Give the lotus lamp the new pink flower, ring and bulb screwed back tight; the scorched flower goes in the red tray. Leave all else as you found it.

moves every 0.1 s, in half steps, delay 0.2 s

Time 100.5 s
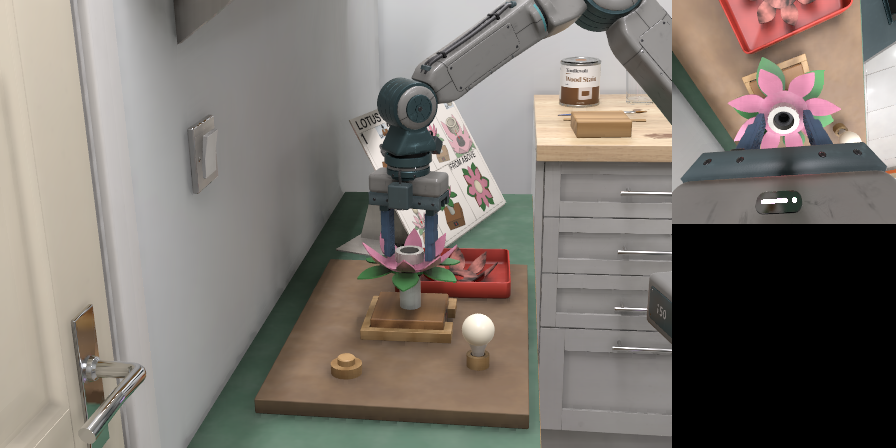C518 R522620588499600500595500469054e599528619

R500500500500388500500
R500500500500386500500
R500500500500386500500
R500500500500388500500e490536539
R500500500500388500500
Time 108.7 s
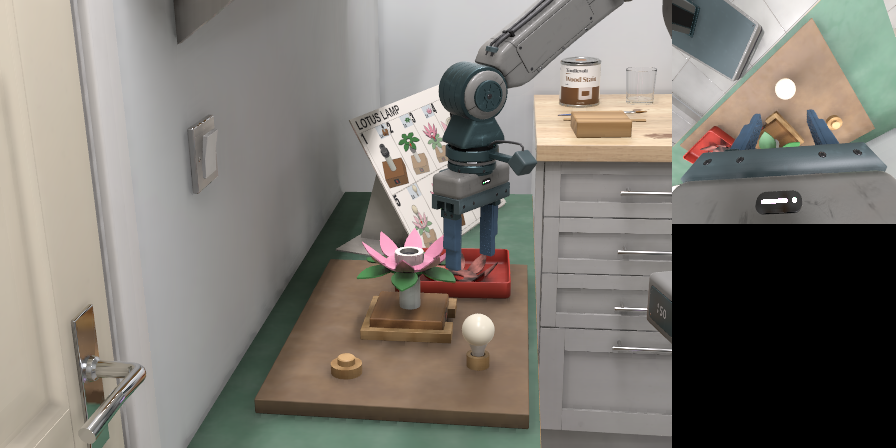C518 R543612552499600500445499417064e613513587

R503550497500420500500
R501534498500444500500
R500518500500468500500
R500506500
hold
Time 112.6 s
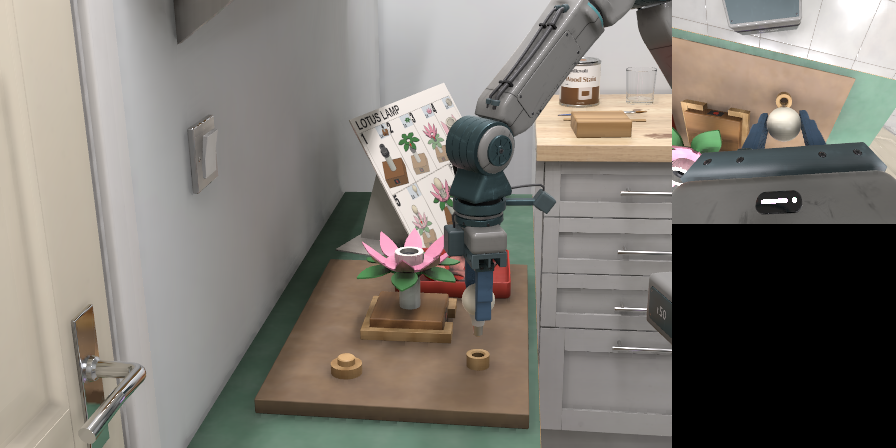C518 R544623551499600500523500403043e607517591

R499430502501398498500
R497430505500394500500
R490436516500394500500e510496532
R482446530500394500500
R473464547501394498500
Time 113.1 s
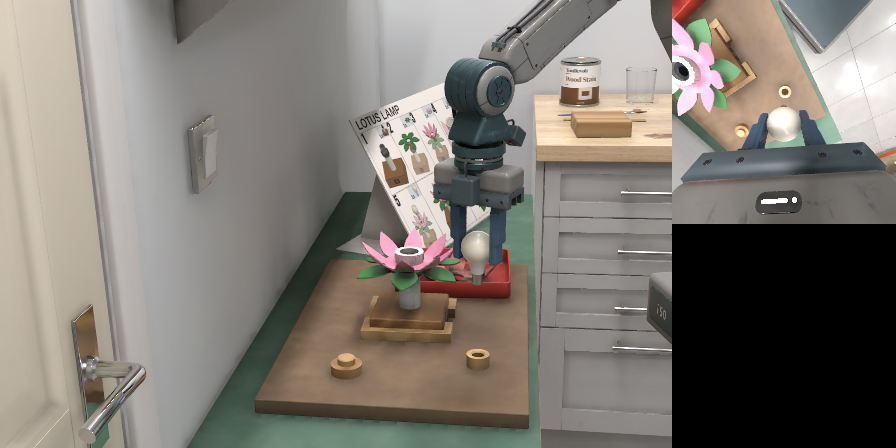C518 R543606551499600500587501450043e612514595

R469480554501394498500
R465492559500394500500
R465498561500394500500e478526560
R467500561500394500500
R465502561500394500500
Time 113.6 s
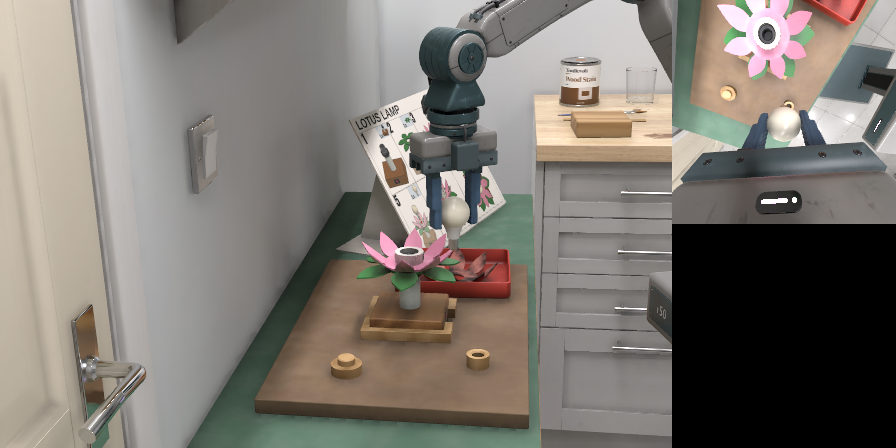C518 R535599566500600500585500552043e609518610

R465502561500394500500
R465500561500396500500
R468500558500398500500
R471500552500404500500
R477500537500426500500e483536541
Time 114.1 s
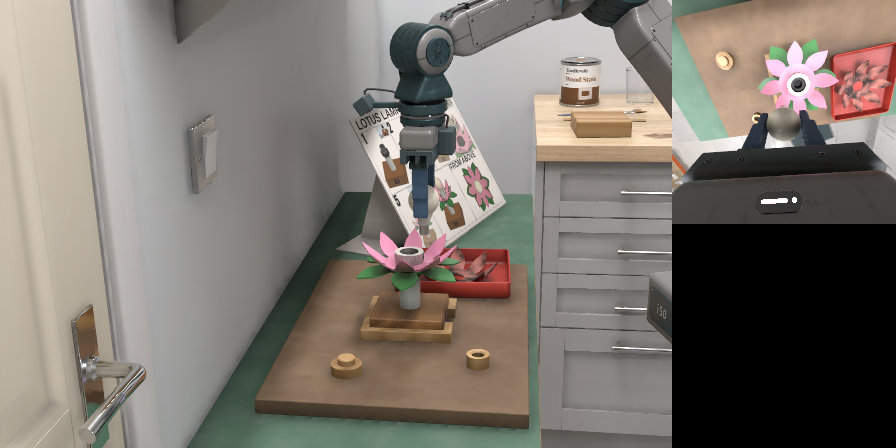C518 R526599583500600500506500600043e603528625

R486500523500452500500
R495500511500478500500
R499500504
hold
R500500500500500500500
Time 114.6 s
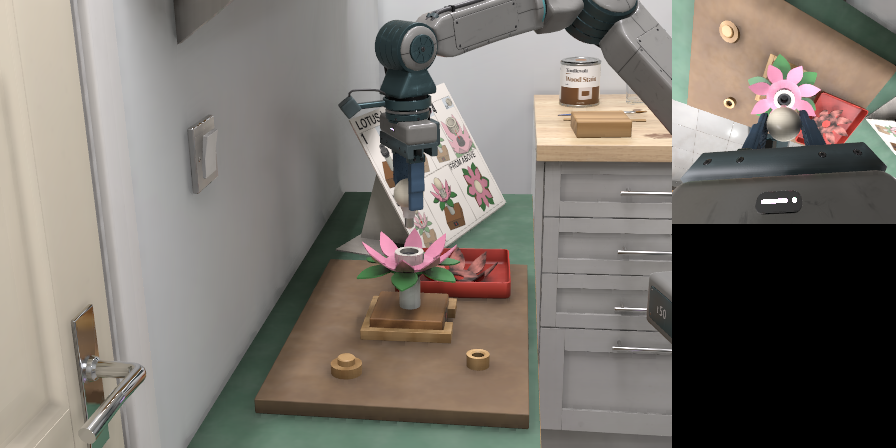C518 R522599589500600500467500595043e600533631

R501500498
hold
hold
hold
R500512500
R500526500500498500500
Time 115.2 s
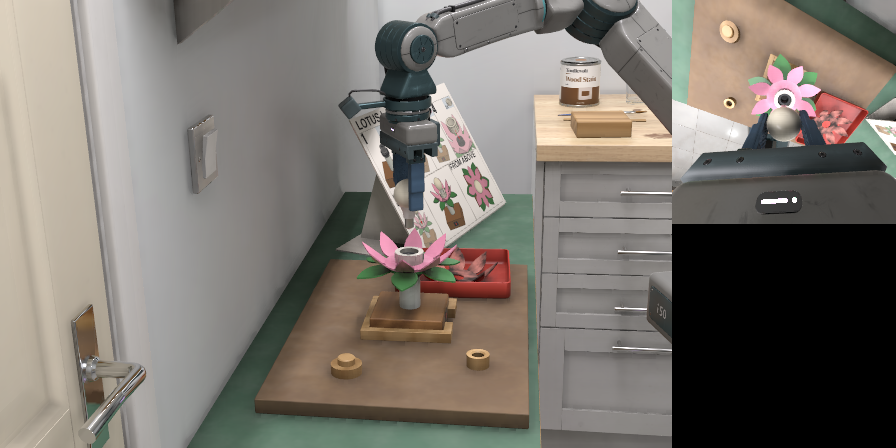C518 R522599589500600500467500594043e600533631

R499538502
R499542502500498500500
R500534500499496502500
R501522498
R500514500500496500500
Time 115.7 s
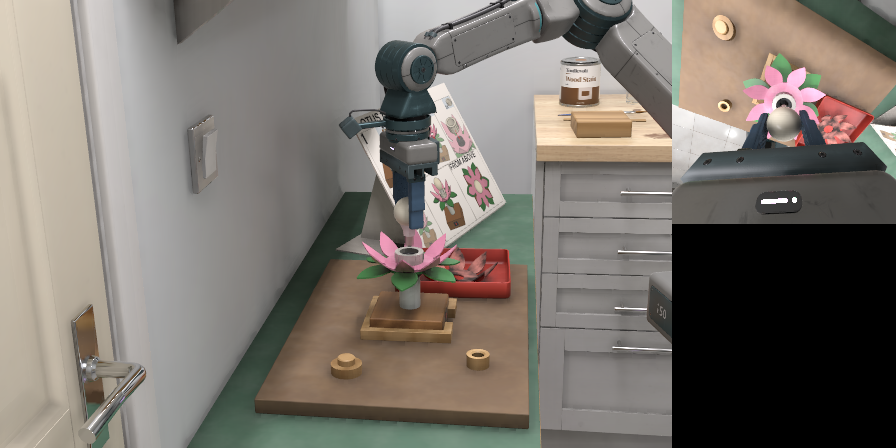C518 R522608589499600500465500594043e598536633

R500514500
R500514500500498500500
R500512500500498500500
hold
hold
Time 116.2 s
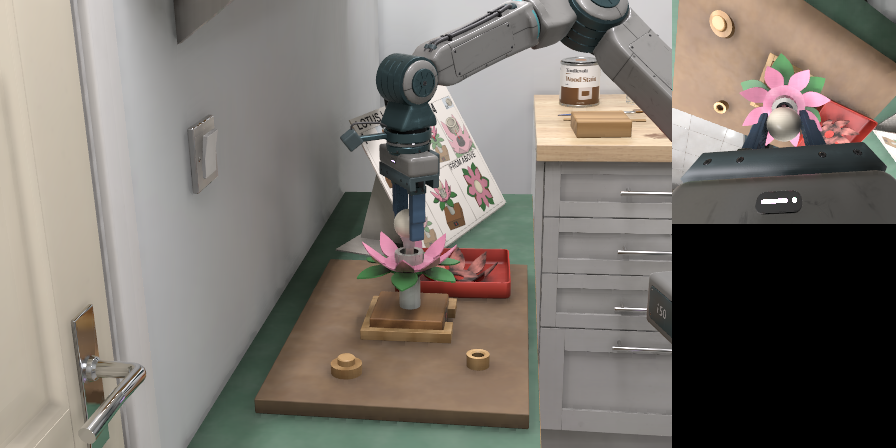C518 R522612589499600500463500593043e597537634

R501502498
hold
R501502498500506500500
R501502498500532500500
R501502498500562500500
R501502498500590500500
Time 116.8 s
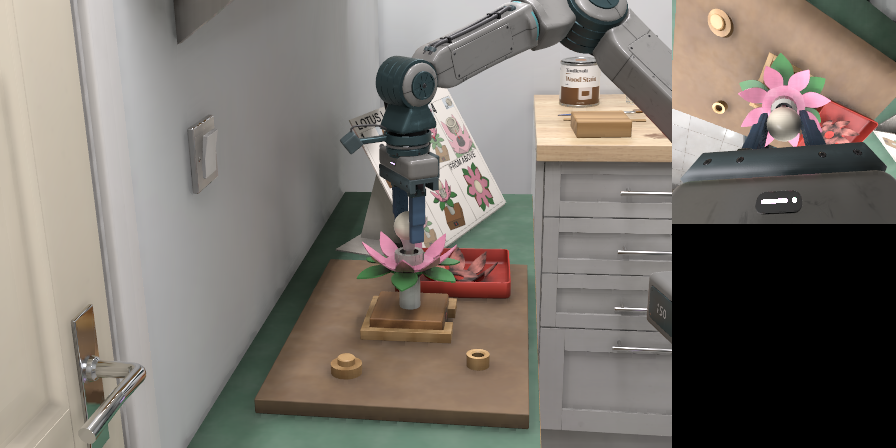C518 R522612589499600500467500594043e598536633

R501502498500606500500e510476472
R500502500500610500500
R500502500500612500500
R500502500500612500500
R500502500500612500500
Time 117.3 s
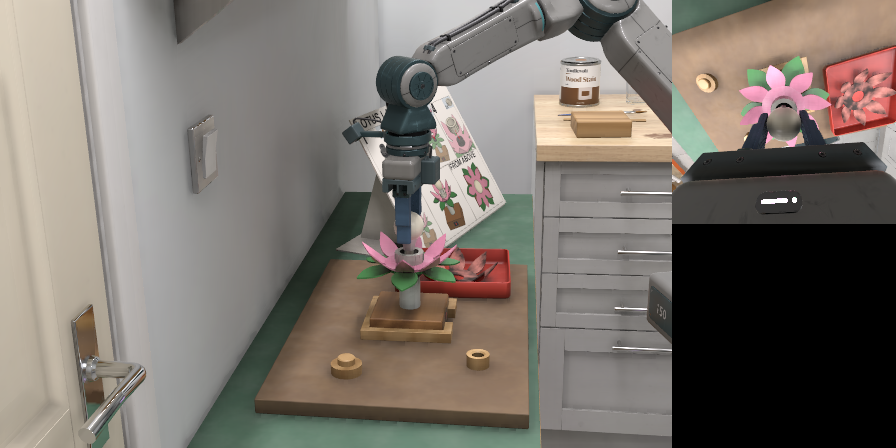C518 R522612589499600500551501586043e600530624

R500502500500612500500
R500502500500612500500
R500502500500612500500e504484470
R502502501500612500500
R502502501500612500500
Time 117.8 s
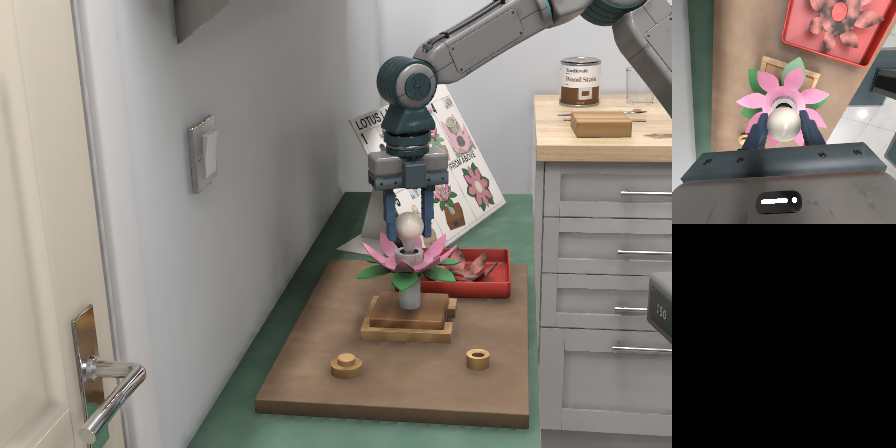C518 R522612589499600499600501500043e602524615

R502502501501612498500
R502502501501612498500
R502502501501612498500
R502502501500612500500e500496475
R502502501500612500500
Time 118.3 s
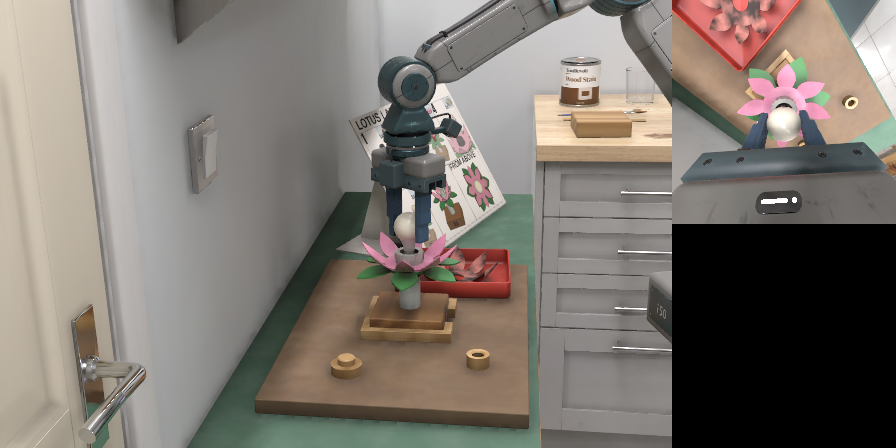C518 R522612589499600500552500414043e603521606

R502502501500612500500
R502502501501612498500
R502502501501612498500
R502502501500612500500
R502502501500612500500
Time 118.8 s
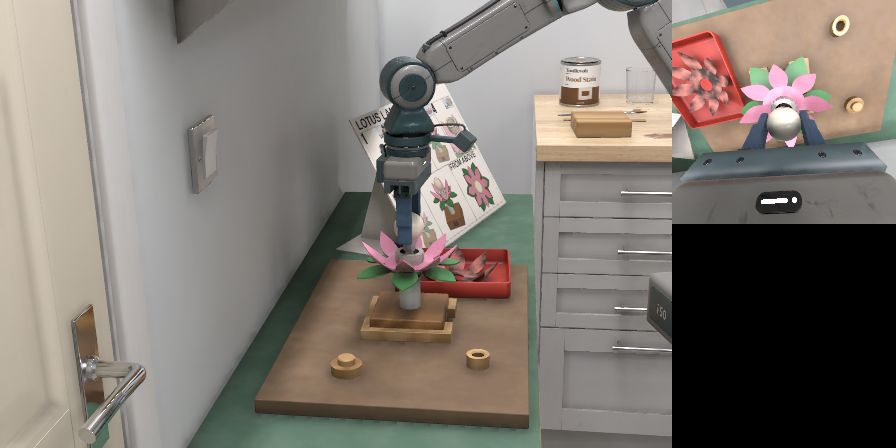C518 R522613589499600500453499412043e603520599

R502502501500612500500e498498483
R500502500501612498500
R500502500500612500500
R502502501500612500500
R502502501501612498500
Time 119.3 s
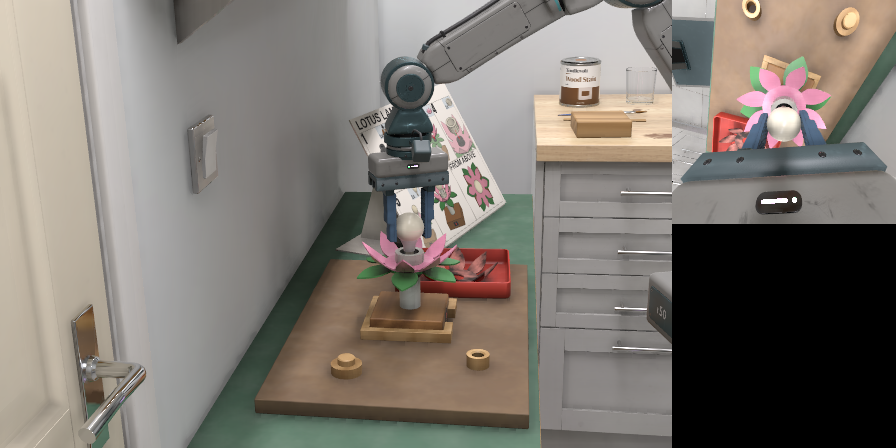C518 R522613589499600499400499495043e603519593

R502502501501612498500
R502502501500610500500
R500502500500600500500
R500502500501586498500
R500502500501562498500e497502495
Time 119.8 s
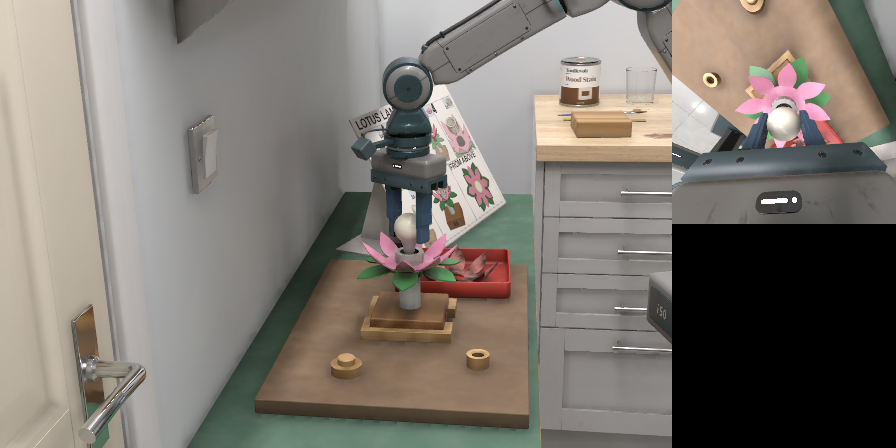C518 R522613589499600499443500582043e603519587

R500502500500538500513
R499502502500518500500
hold
R500500500
hold
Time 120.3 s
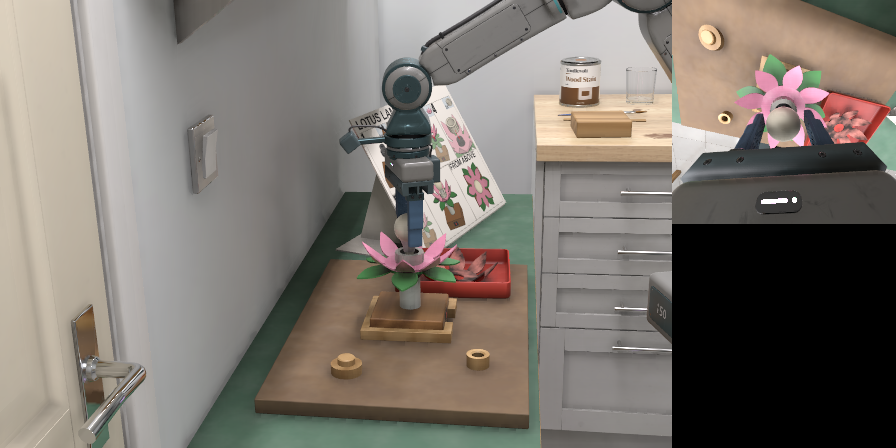C518 R522613589499600500481500598056e603519586

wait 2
R500500500500468500500
R500500500500432500500
R500498500500408500500
R500498500498396499500
R500500500500388500500
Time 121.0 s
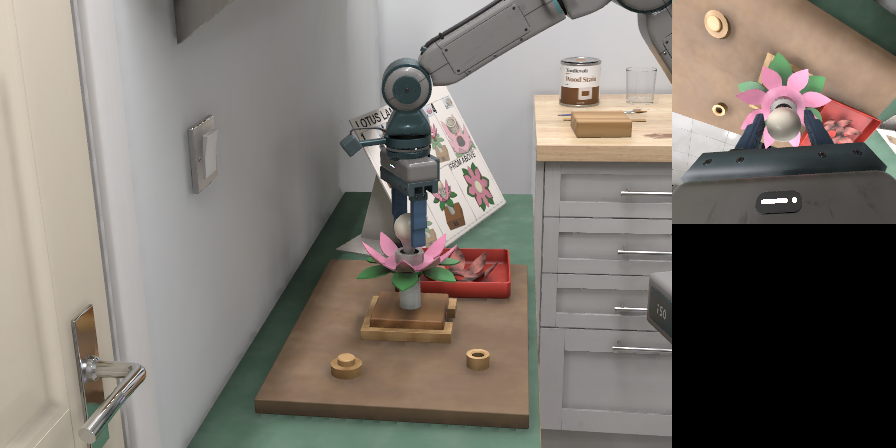C518 R522613589499600500451500587056e603519588

R500500500500386500500
R500500500500386500500
R500500500498388499500
R500500500498388499500e499502529
R500500500500386500500
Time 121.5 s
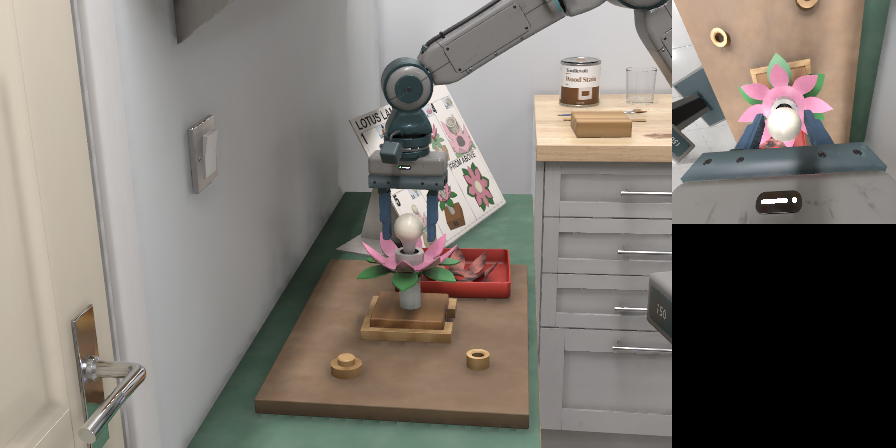C518 R522613589499600500400499503056e603519593

R500500500500386500500
R501500498500388500500
R500498500500388500500
R502498501500386500500e500506531
R500500500500386500500
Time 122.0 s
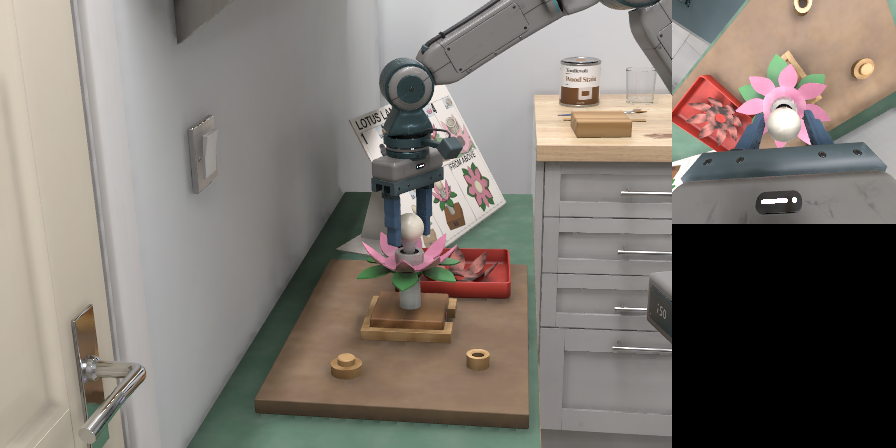C518 R522613588499600500446499416056e603520600

R500500500500388500500
R500500500500388500500
R500500500500386500500
R500500500500386500500
R500500500500388500500e494512536
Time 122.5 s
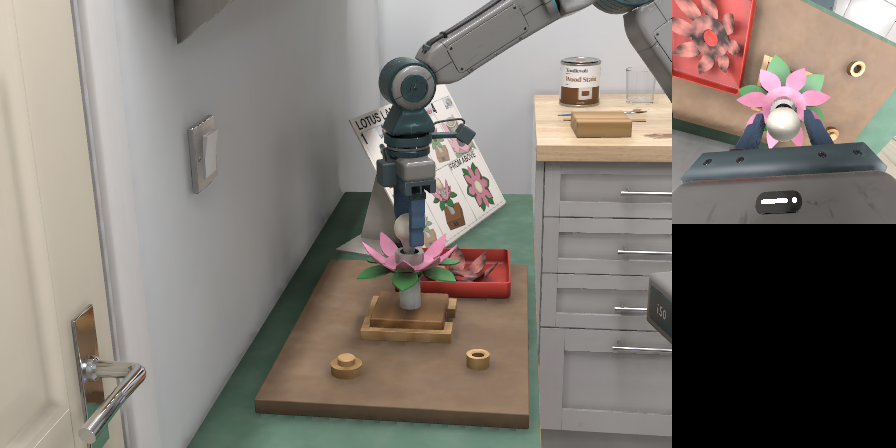C518 R522613589499600500546500411056e603521607

R500500500500388500500
R500500500500388500500
R501500498500386500500
R500500500500386500500
R499500502500388500500
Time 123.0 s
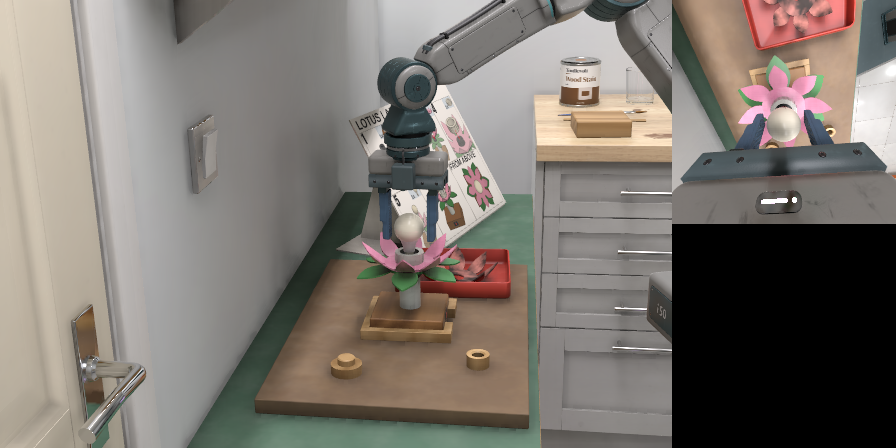C518 R522613588499600500600501495056e601525616

R500500500500388500500e492524539
R501500498500386500500
R500500500500386500500
R500498500500388500500
R500500500500390500500
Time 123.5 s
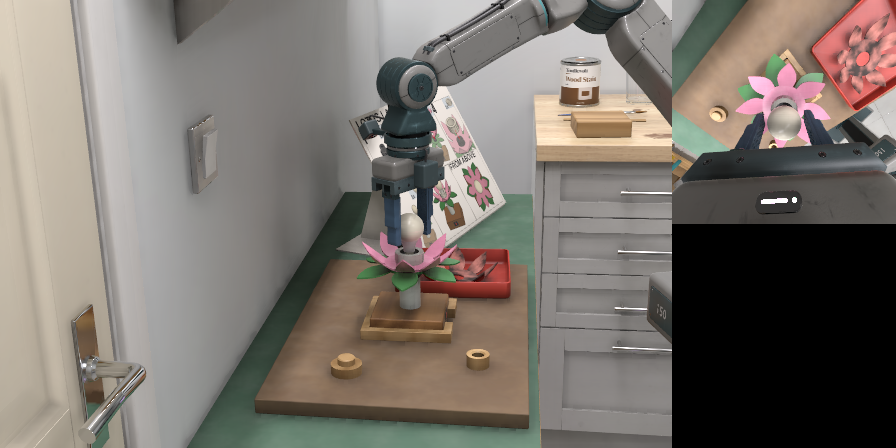C518 R522613588500600500555501584056e599531626

R500500500500394500500e488532538
R500500500500406500500
R500500500500442500500
hold
hold
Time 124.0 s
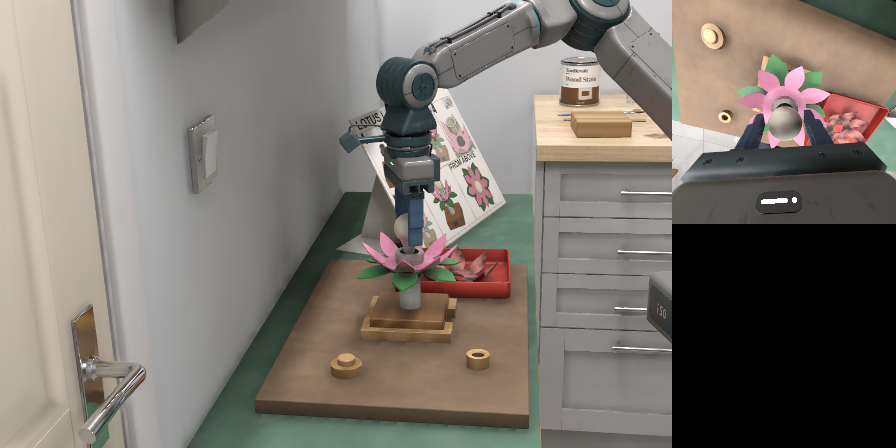C518 R522613589499600500466500594056e597537634

R500500500500500500494
hold
R500500500500500500494
hold
R501500498498502499494
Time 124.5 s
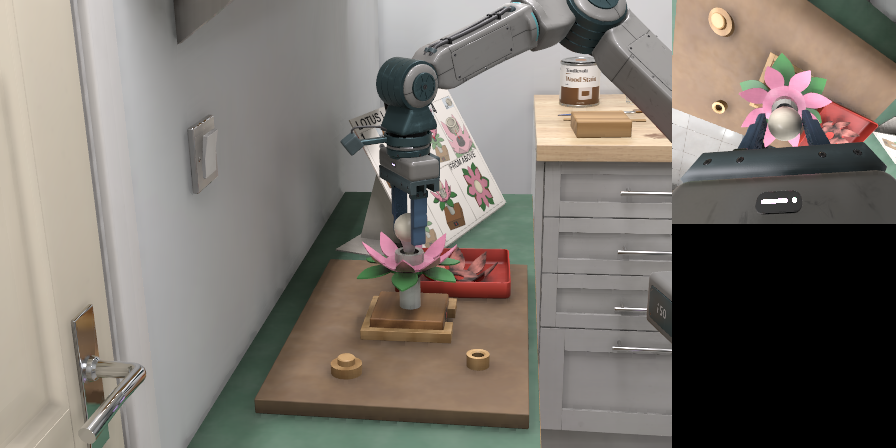C518 R522612589499600500462500593044e597537634

R501500498
R501500498500500500500
hold
R501500498500500500494
hold
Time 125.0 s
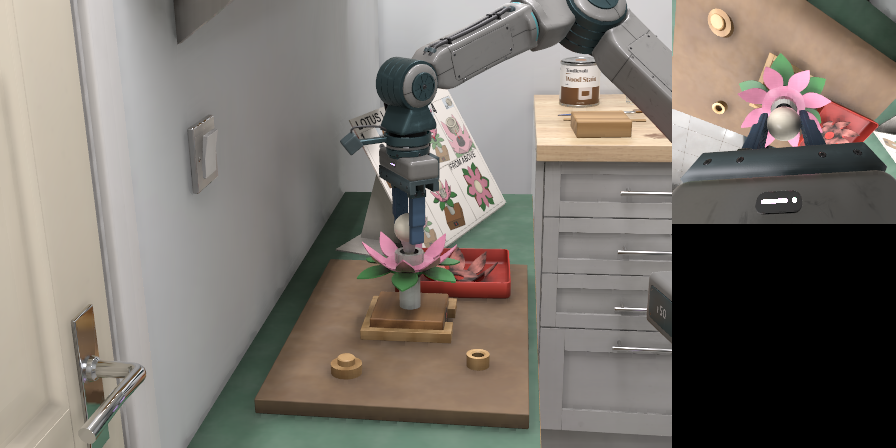C518 R522612589499600500463500593043e597537634

hold
R502500499500532500500
R502500499498566499500
R502500499500592500500
R501502498500604500500
R501502498500612500500
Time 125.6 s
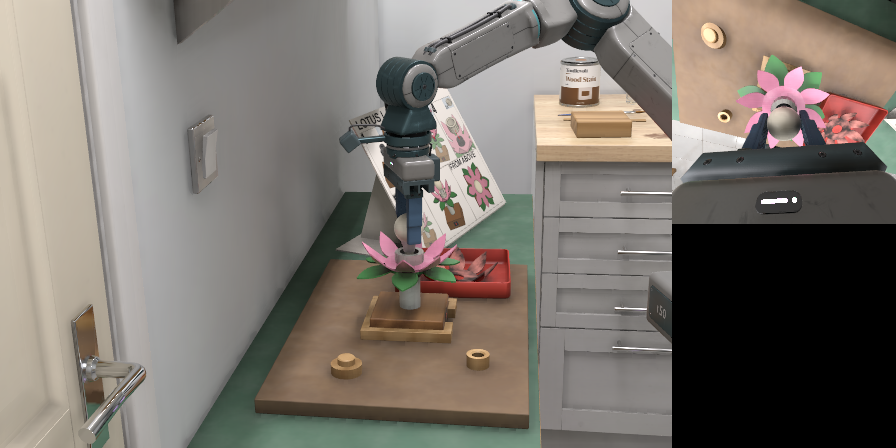C518 R522612589499600500493500600043e598534630

R501500498500612500500e509478467
R501500498500612500500
R501500498500612500500
R501502498500612500500
R501502498500612500500
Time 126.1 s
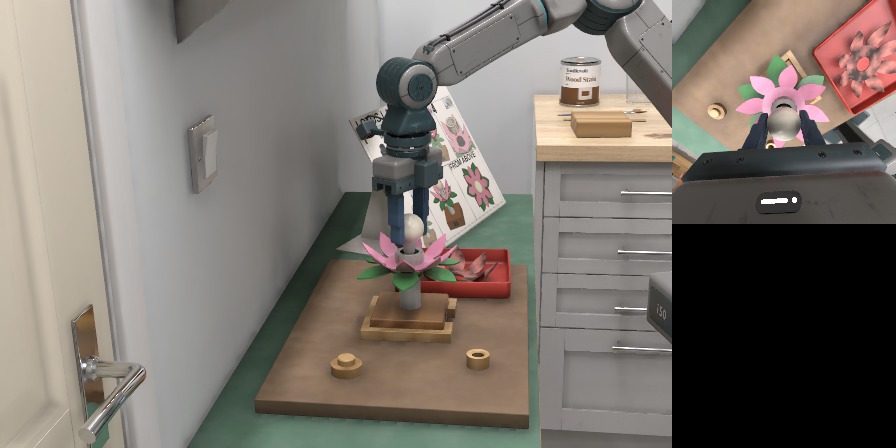C518 R522613589499600500581501558043e601527620

R501502498500612500500
R500502500500612500500
R500500500500612500500e503488472
R500500500501612498500
R500500500501612498500
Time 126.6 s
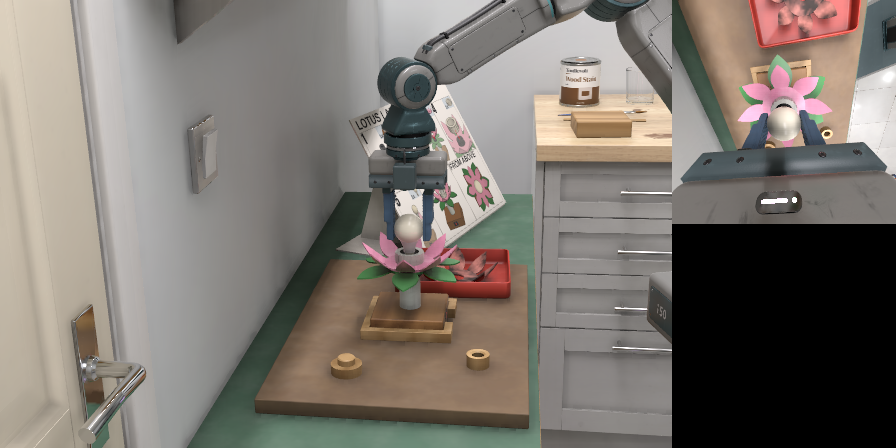C518 R522613589499600499592501460043e602523611

R502500499500612500500
R501500498500612500500
R500500500500612500500
R500502500500612500500
R500500500500612500500e501496482
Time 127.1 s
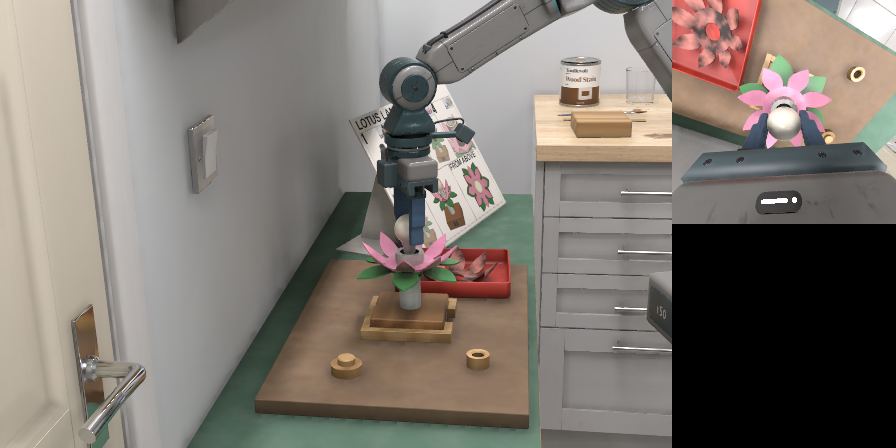C518 R522613588499600500513500401043e603520603

R500500500500612500500
R500500500500612500500
R500500500500612500500
R500500500500612500500
R502500501500612500500
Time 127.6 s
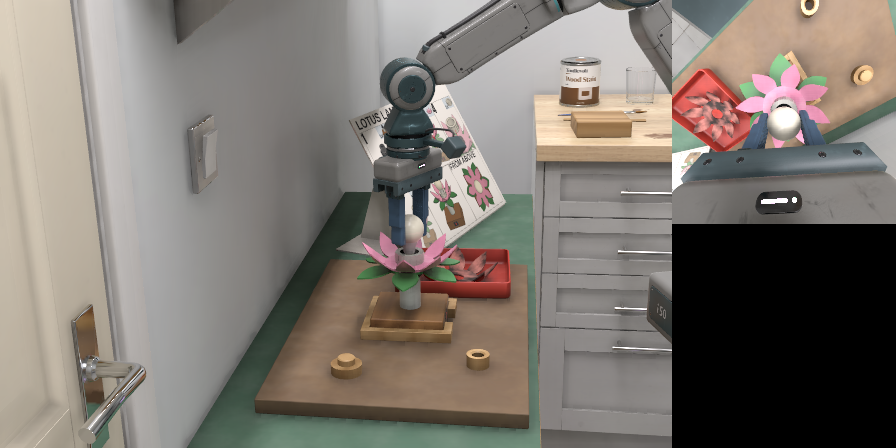C518 R522613588499600500422499438043e603519597

R502500501500612500500
R502500501500612500500
R500500500500612500500e498500483
R500500500501612498500
R502500501500610500500
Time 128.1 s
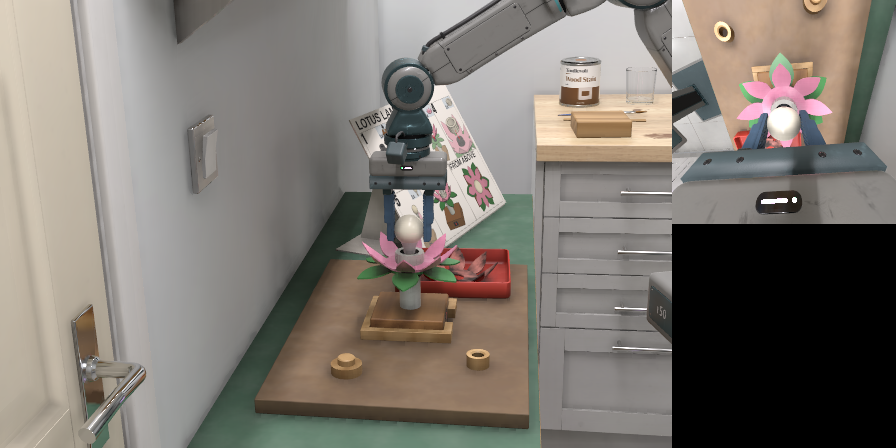C518 R522613588499600500406499535043e603519590

R502500501500600500500
R500500500500586500500
R500500500501562498500
R502500501500538500513
R502500501500518500500
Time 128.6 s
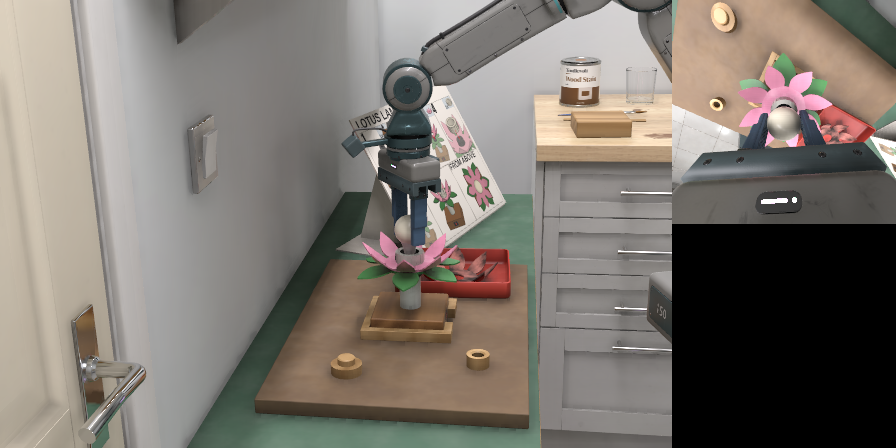C518 R522613588499600500469500595043e603519586

R500500500
hold
hold
hold
R500500500500468500500
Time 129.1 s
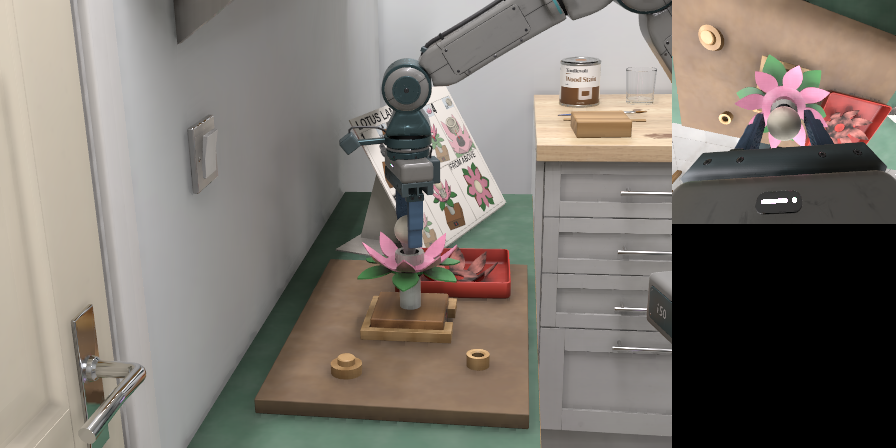C518 R522613588499600500481500598056e603519585

R500500500500434500500
R500500500500408500500
R500500500500394500500
R500500500498388499500e500500531
R499500502498388499500
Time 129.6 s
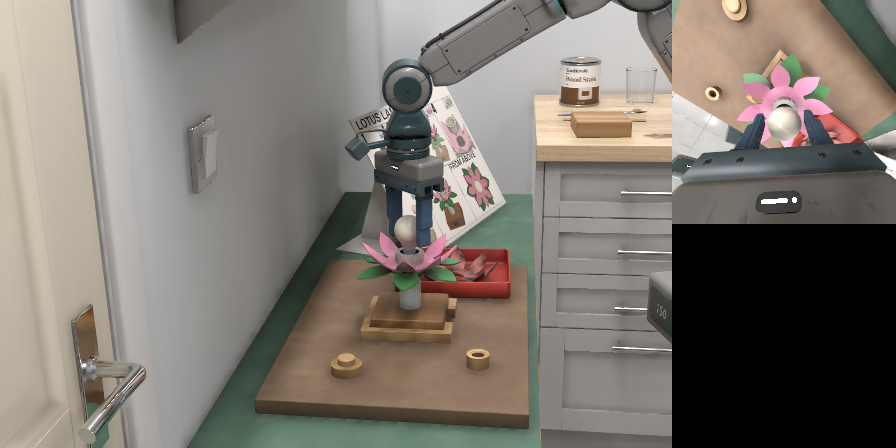C518 R522613588499600500427499569056e603519588

R499500502500388500500
R501500498500386500500
R501500498500386500500
R499500502500388500500
R500500500500388500500
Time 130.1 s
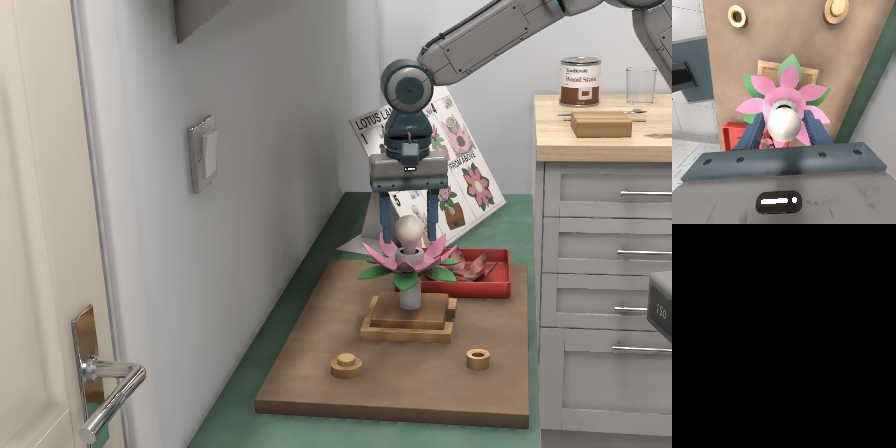C518 R522613588499600500404499472056e603519595

R500500500500388500500e500504531
R502500501500386500500
R499498502498386499500
R500500500498388499500
R500500500500388500500
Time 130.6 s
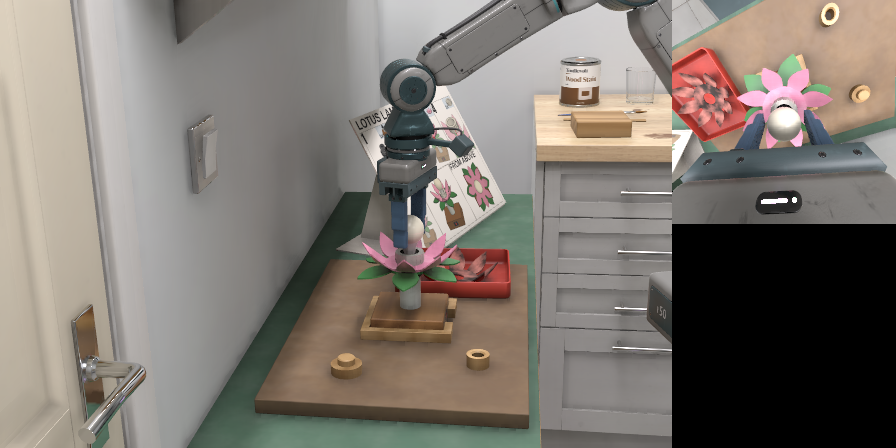C518 R522613588499600500475499403056e603520602

R502500501500388500500
R500500500500388500500
R500500500500388500500e495512534
R500500500500386500500
R500500500500386500500
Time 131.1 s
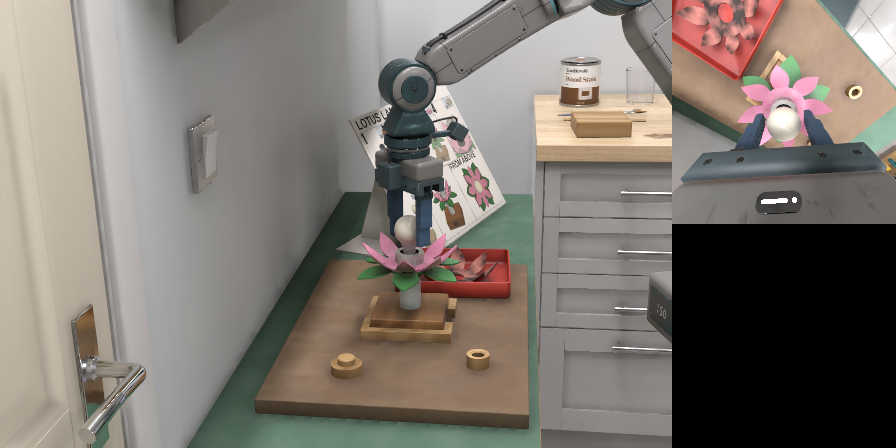C518 R522613588500600499571500429056e602522609

R500500500500388500500
R500500500500388500500
R500500500500388500500e494518538
R500500500500388500500
R500500500499388502500
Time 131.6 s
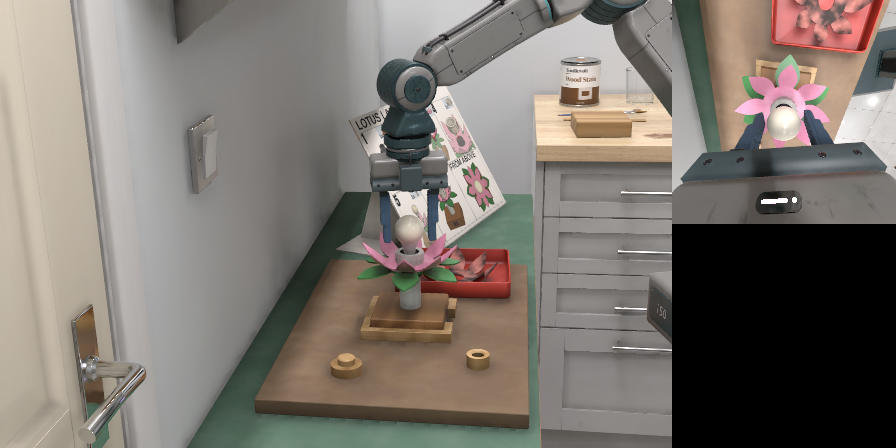C518 R522613588500600500597500525056e601526618

R501500498500386500500
R500500500500386500500
R498500499500388500500e489532542
R500500500500390500500
R500500500500394500500
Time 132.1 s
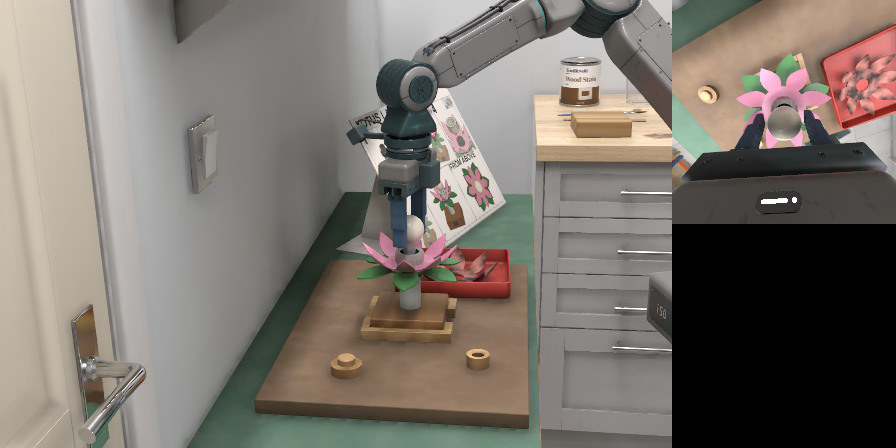C518 R522613588499600500527500596056e599532628

R500500500500406500500
R500500500500444500500
R500502500500480500500
hold
R500500500500500500494
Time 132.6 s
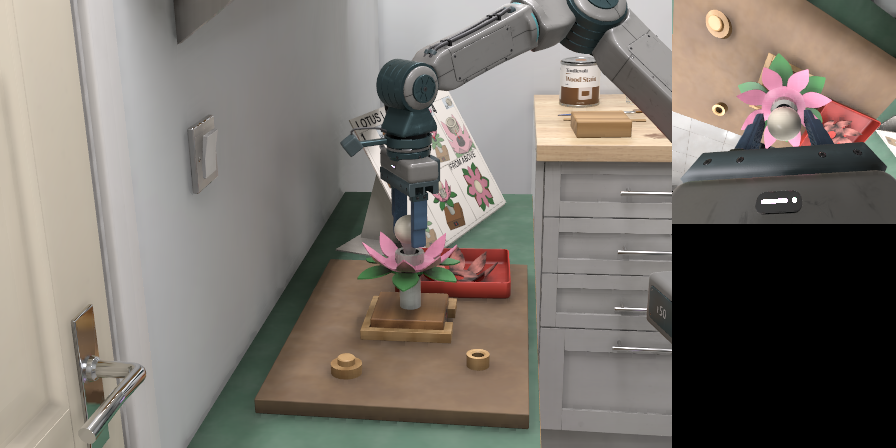C518 R522613588499600500464500593056e597538634

hold
R500500500500500500494
hold
R501500498498500499494
hold
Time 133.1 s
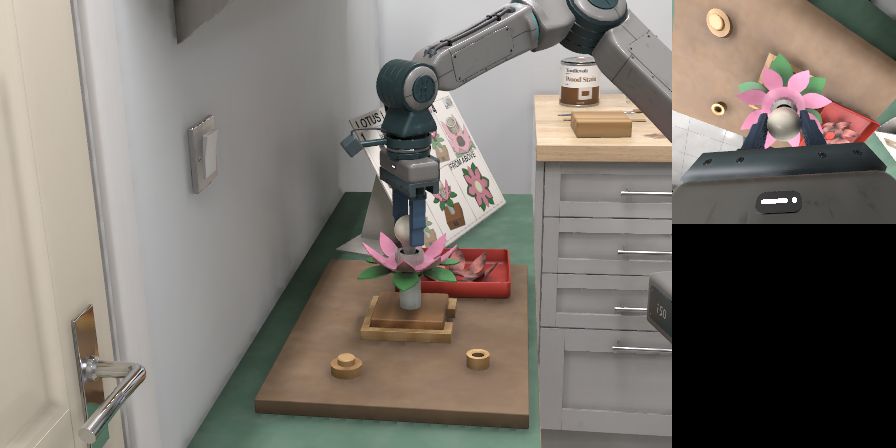C518 R522613589499600500463500593044e597538634

hold
hold
R501500498500532500494
R501500498500566500500
R501500498500592500500
R501500498498604499500
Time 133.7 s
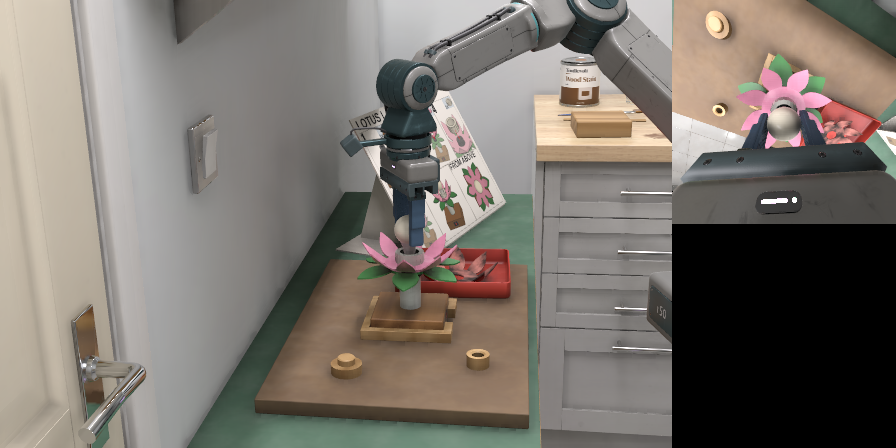C518 R522613589499600500472500596043e597537633

R501500498498610499500e508476469
R501500498500610500500
R501500498500610500500
R501500498500612500500
R501500498500612500500
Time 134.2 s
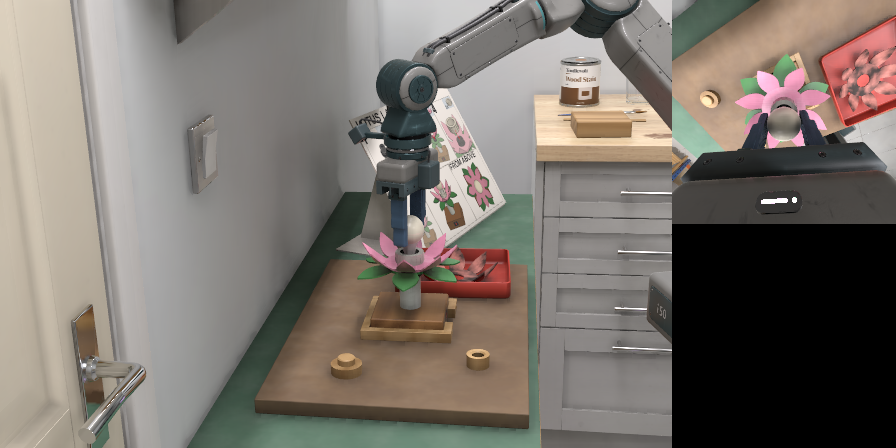C518 R522613589499600500568501574043e600528622

R501500498500610500500e506484469
R501500498500610500500
R500502500500612500500
R500502500500612500500
R501500498500610500500
